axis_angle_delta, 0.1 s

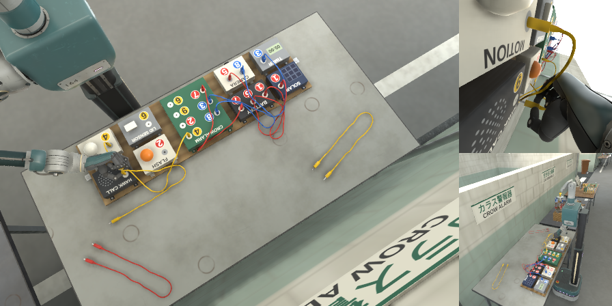R 274 -82 73, 83 31 -47, -35 94 1, 1, tips 17 35 106, 19 56 108, 7 45 63, -11 43 55, -22 42 50. Base. Camera 633 134 1187, -20 12 -97, 52 86 0

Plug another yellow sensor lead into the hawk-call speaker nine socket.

position: 0.1 -0.1 -0.2; gripper: 0.0; thumb: 0.1 0.7 -0.3; index: 0.1 -0.8 -0.4; middle: 0.0 0.0 -0.1; ring: 0.0 0.0 0.0; little: 0.1 0.0 0.0
base: 0.0 0.0 0.0
